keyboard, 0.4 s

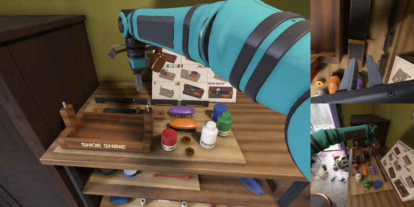R -69 294 568, 0 100 0, -26 0 97, 18. Camera 1245, -1 55 83, 100 1 0

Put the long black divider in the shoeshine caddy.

> a58 f48 w59 e14
